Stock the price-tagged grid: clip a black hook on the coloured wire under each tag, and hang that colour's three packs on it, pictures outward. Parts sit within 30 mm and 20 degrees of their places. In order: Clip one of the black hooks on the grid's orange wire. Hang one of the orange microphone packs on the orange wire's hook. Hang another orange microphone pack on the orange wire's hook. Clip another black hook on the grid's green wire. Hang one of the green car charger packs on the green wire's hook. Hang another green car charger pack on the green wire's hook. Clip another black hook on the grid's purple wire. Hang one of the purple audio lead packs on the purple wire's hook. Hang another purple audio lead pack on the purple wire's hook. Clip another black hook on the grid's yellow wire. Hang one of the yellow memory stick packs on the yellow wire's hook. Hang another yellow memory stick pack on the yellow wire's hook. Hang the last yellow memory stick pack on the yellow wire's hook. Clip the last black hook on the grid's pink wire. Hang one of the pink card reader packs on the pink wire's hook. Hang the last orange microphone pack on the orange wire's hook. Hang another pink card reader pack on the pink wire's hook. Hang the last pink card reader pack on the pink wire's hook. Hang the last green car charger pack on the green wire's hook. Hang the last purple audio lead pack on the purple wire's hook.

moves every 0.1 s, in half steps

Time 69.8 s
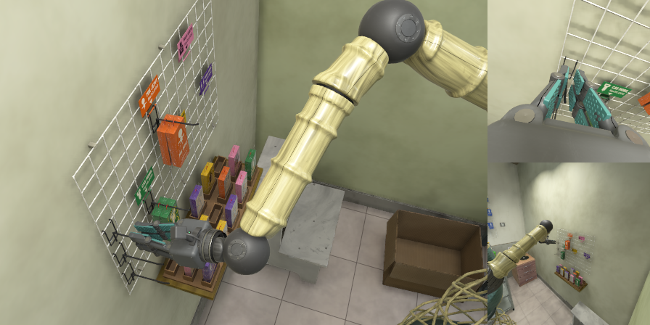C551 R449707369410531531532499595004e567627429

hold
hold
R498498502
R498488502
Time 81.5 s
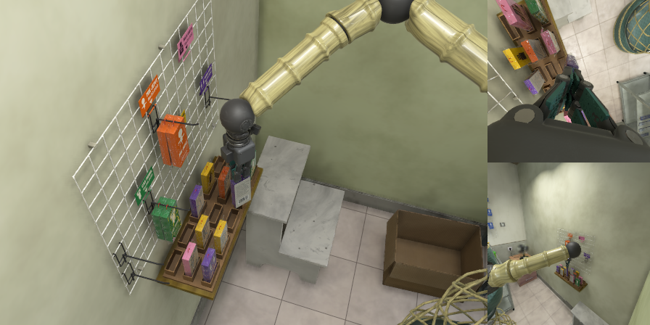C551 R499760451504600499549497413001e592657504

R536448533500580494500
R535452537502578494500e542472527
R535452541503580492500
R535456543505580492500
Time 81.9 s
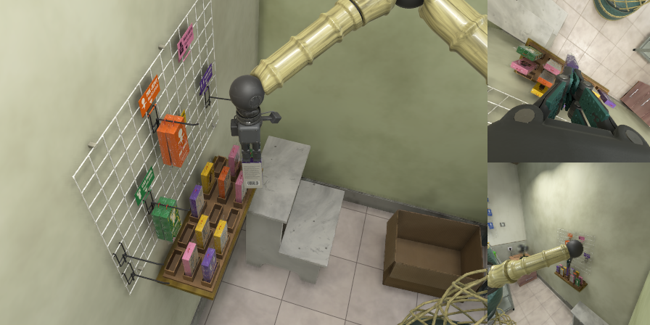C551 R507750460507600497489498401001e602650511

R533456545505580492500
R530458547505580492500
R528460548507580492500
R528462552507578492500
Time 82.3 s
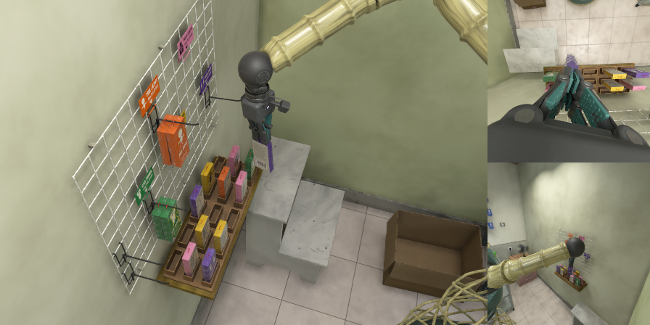C551 R514741471510599496434504425001e611644515

R522462554509578493500
R518464558509580491500
R507466559509580491500
R496470558509578493500e510486501
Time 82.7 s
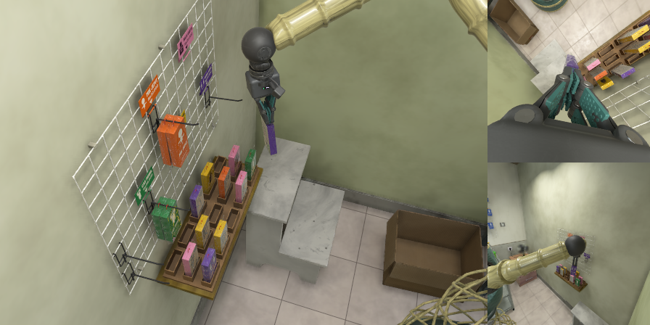C551 R517733484513599494403512477001e618639517

R480476555511578493500e493486489
R464482547511574491500e472486476
R455488533509556491500
R454494521507536492500
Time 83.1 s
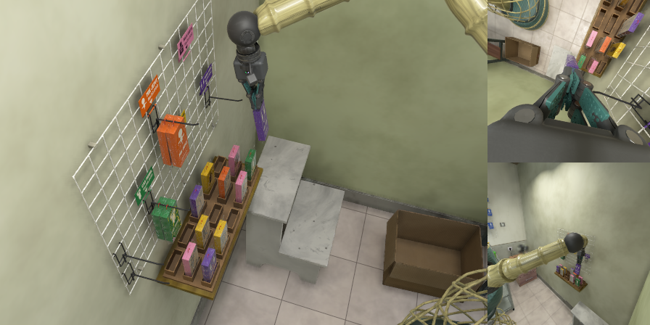C551 R508730493517598493405518526001e613636513

R465496511502518494500
R479496506
R492498503500500500500
hold
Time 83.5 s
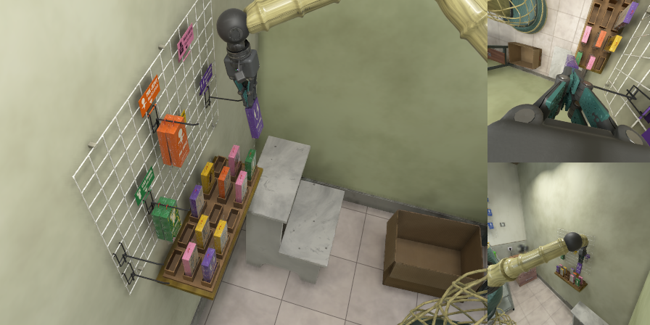C551 R505730495519598493407520531001e608637510

R500498496
hold
hold
hold
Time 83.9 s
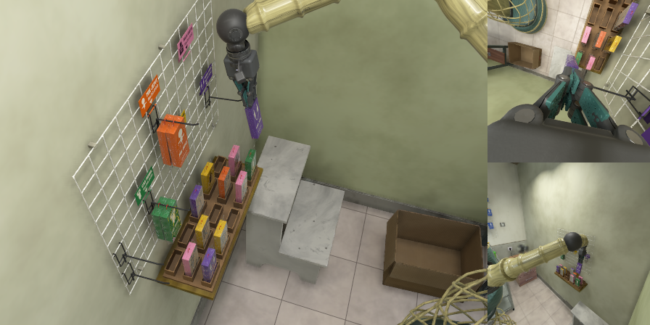C551 R504730495519598493407520531001e608637510

R490498499
R480498500500500498500
R476498502
R478498504
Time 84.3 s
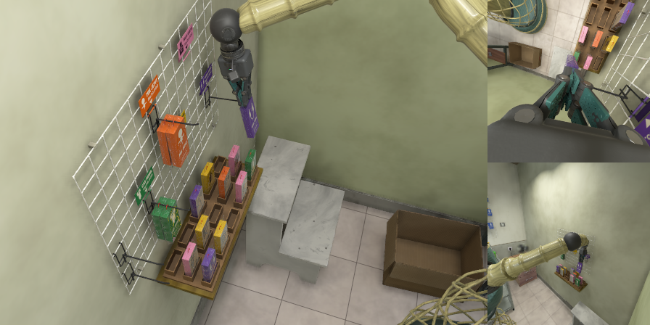C551 R500730496520598493407521531001e604638507

R482500505
R484500505502500502500
R484504503504500504500
R482510505503500508500
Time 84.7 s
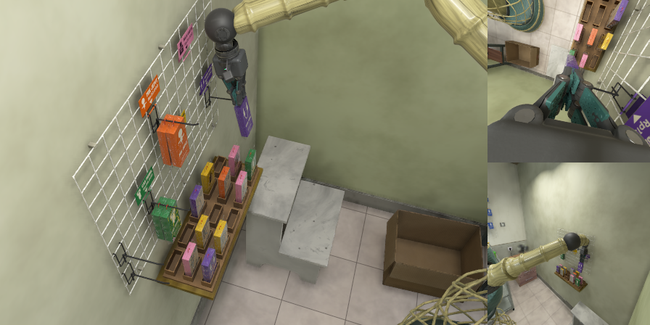C551 R496730497518598494407519531001e601640505

R473510508505500514500
R467506509507500519500
R465504509506500521500
R463504509506500523500
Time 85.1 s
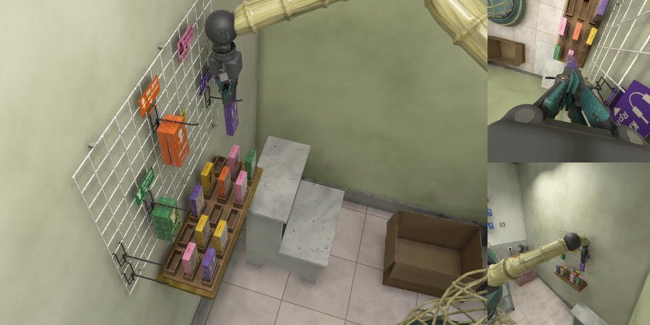C551 R489733499504600499405505532001e601640505

R469502508506500521500
R479500506505500514500
R490498503503500508500
R496498500
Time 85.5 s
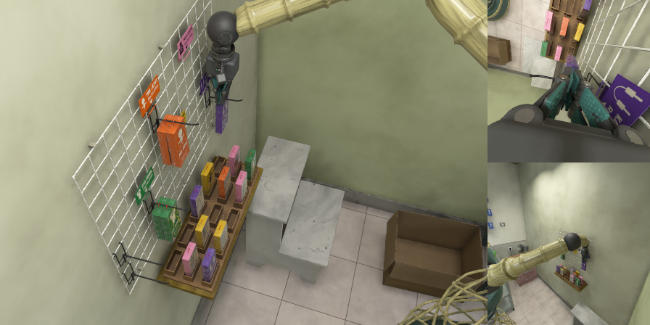C551 R484733501495600502405495532001e602640506

hold
hold
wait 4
R502498496500500500510
R502498496500500500508
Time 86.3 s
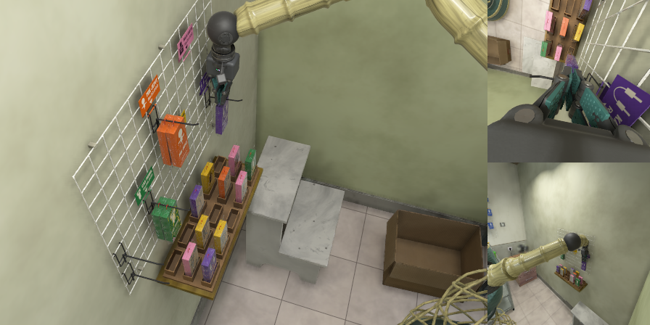C551 R485733501495600502405495532003e602640506

R500498498
hold
R500496498
R502488498
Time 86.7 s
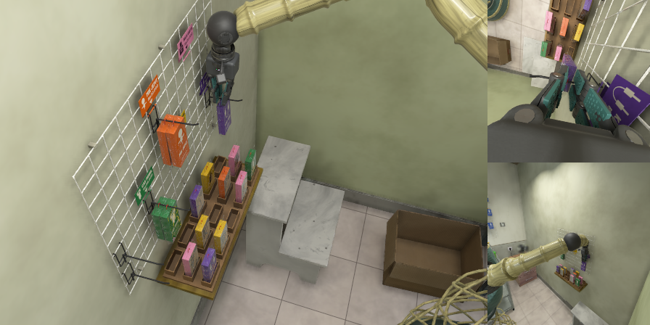C551 R484732501495600502405495532014e602640506

R502478498
R504472498
R517474493
R537482485
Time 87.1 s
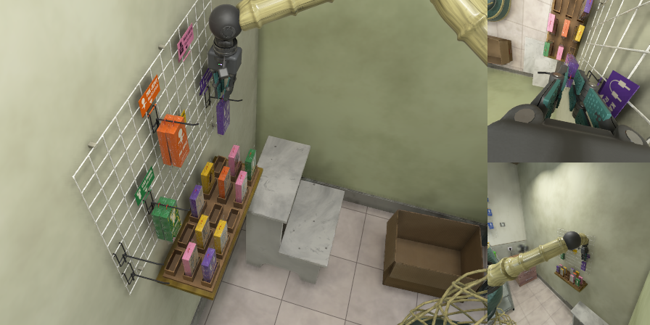C551 R486728500495600502405495532014e604637507

R550490472
R553494458500500502500
R537512443502500504500
R510540429502500506500
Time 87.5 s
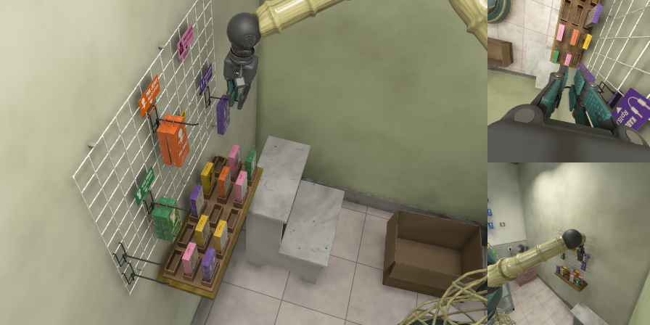C551 R496729489492600503405492532014e612632510

R484566421502500506524
R468580423502498506500
R462582427502498506500
R457582432502500506500
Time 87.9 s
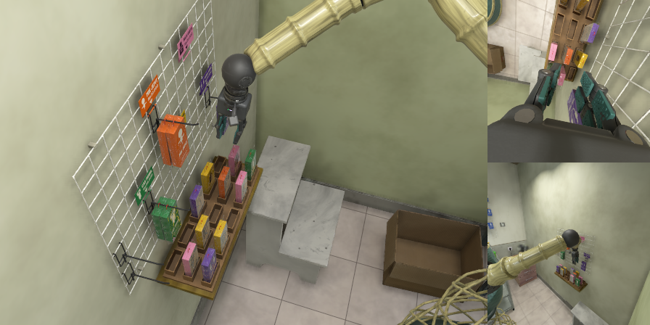C551 R489746473488599504406487531038e601635503

R451582434501500508500
R447584438501500508500
R444584442501500508500
R444582446501500508500
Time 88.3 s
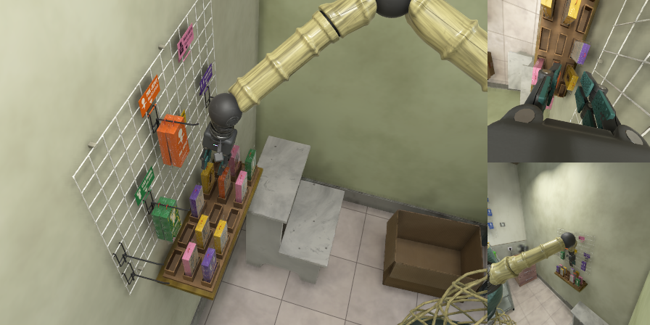C551 R478765460483598506407482531038e586644491

R445572456501500508500
R450560468
R461542483500500506500
R472520498
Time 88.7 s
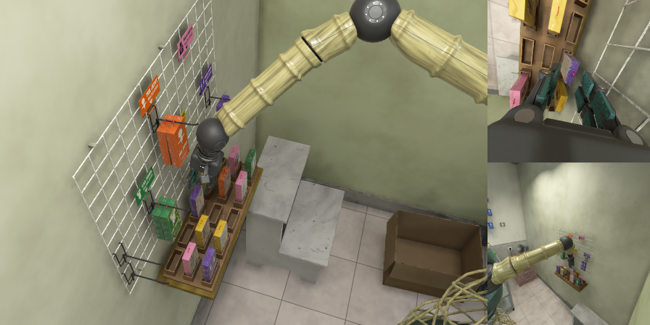C551 R468777454480598506407479531038e575654482

R486506503
R496502502
hold
hold
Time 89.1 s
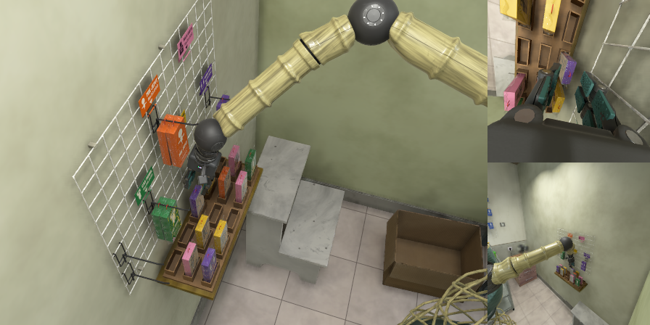C551 R467778454479598506407478531038e574656481

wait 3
R500498500
hold
R500498500
hold
hold
R500526500499500492494
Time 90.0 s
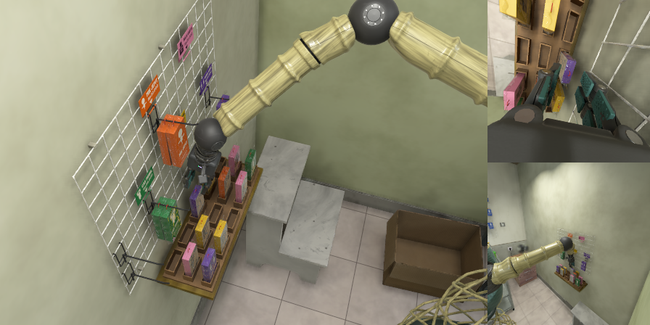C551 R466778455479598506407478531038e575656481

R502548500497500484500
R500548500497500484500
R498528500497500490468
R502510498
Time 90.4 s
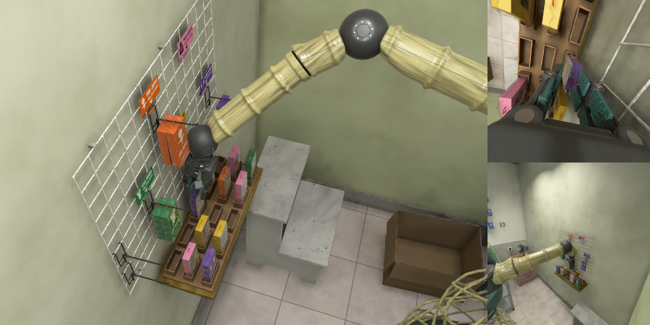C551 R466787455490599504406489531020e571665479

hold
hold
R500496500
R500482500
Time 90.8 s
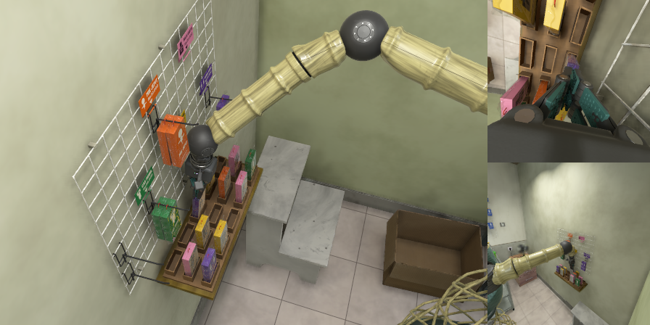C551 R467787455490599503406489531001e571666479

R502464498
R504452496
R510452497502496500500
R527468494502480498500
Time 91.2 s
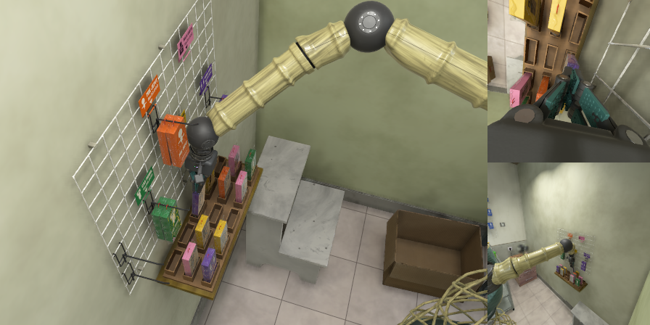C551 R468778455489599504405488530001e573659481

R547486488502460494500
R571492483503440492500
R590490481503426490500
R596486479503420490500
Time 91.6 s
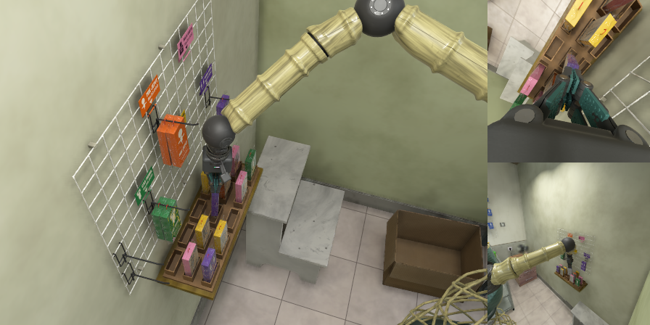C551 R479776452492600502400492495001e580654490

R598484483503418490500
R597478493503416490500
R596470503501416490500
R589460515499416492500
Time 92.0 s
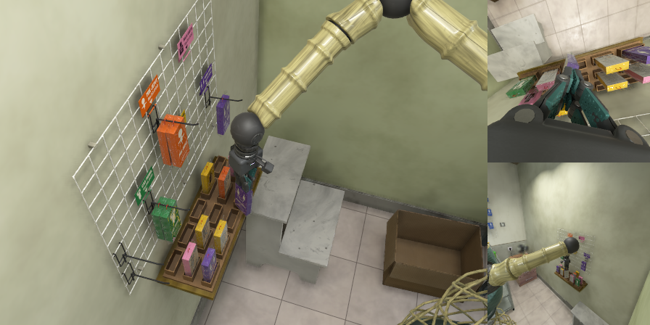C551 R503770450498600501428499431001e592650502

R580452528497416492500
R567444541497418492500
R552438552497418492500
R535434563497418492500
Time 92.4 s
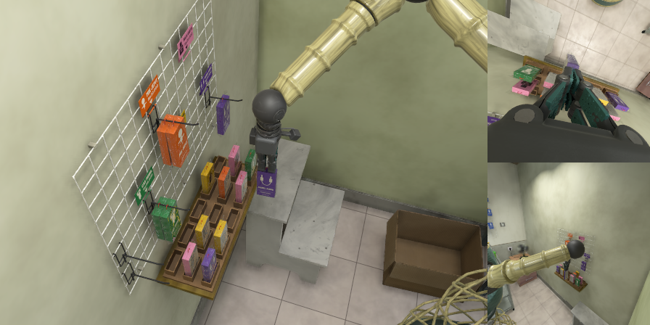C551 R517760457502600498475499403001e609649516

R519432570495416492500
R504434573492418493500
R494438574492420495500
R484440573492422495500
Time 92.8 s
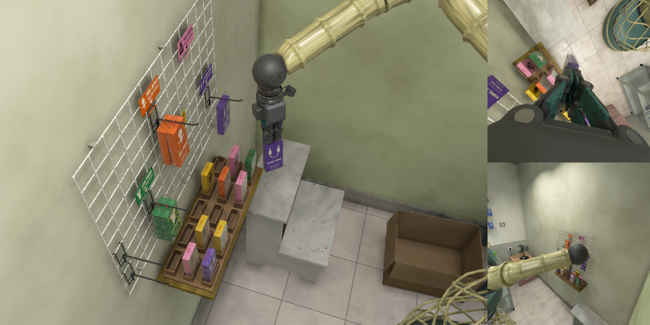C551 R520744474509600496544493411001e619650523

R474442570490422495500
R464448569490422495500
R457454565490424497500
R452466548490440497500
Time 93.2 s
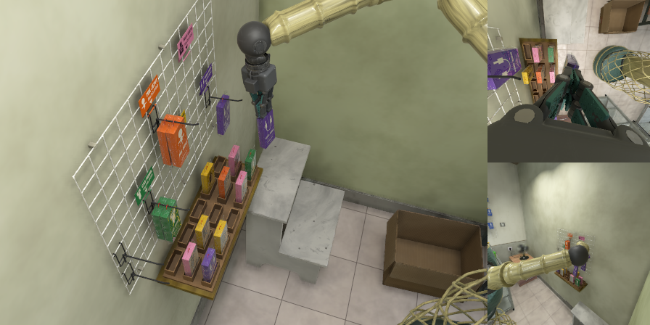C551 R513733489515599494586484451001e618651523

R451480532492460495500
R460490519496480496500
R473496508500494496500
R488496501500498498500
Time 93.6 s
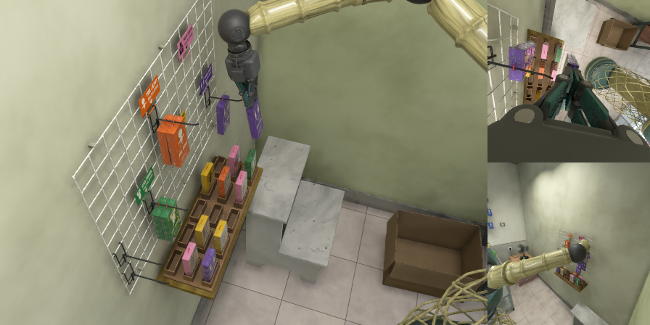C551 R505730495519598493593479469001e610652518

R498498500
hold
hold
hold
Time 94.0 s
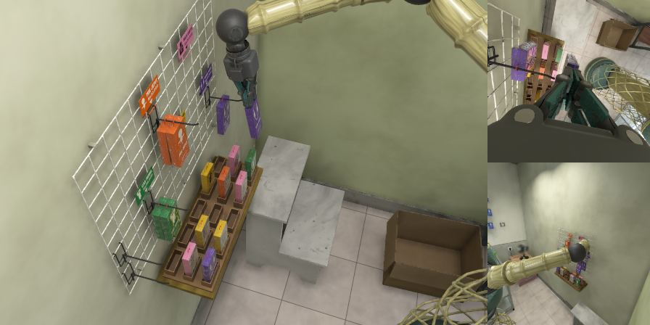C551 R504730495520598493593479470001e610652517

hold
hold
R500498496
hold
hold
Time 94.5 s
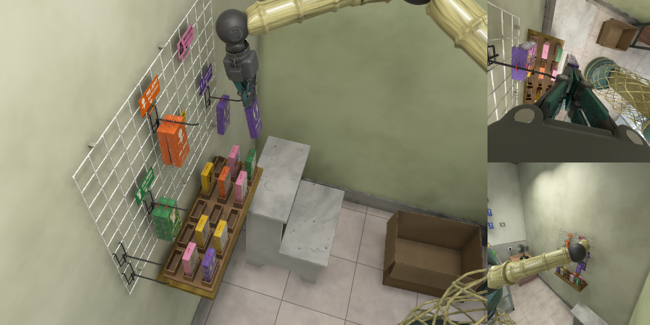C551 R504730495520598493593479470001e609652517

hold
R492498501
R482500503502500498500
R478502502
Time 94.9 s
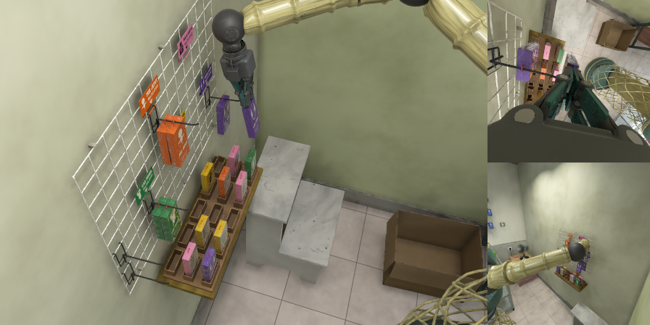C551 R502730495521598493593478470001e607652516

R480500504
R484498505
R486500505
R484506503502500504500
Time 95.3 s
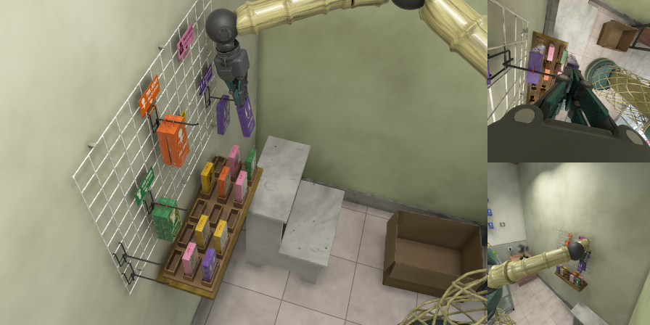C551 R498730497520598494593479469001e604653513

R480510504503500508500
R473508506505500514500
R469504510506500521500
R465502511508500523500
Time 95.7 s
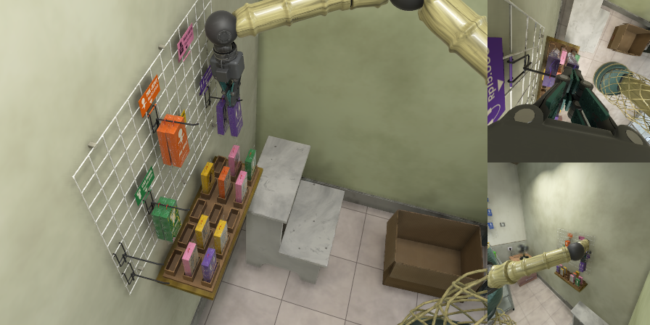C551 R492733499511599497594489469001e603654513

R465502509506500523500
R471502508507500519500
R479502506505500514500
R490498501
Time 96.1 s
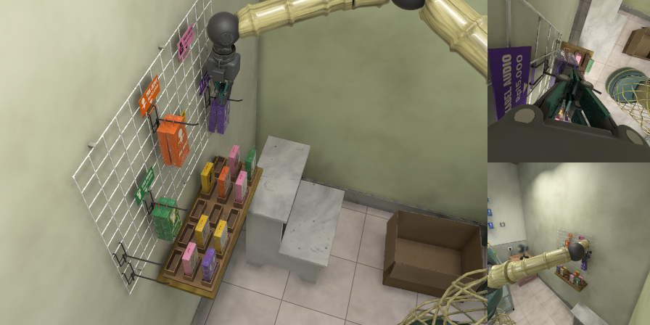C551 R485733501496600502595504469001e604654514

R498498498
hold
hold
R500498498500500500510
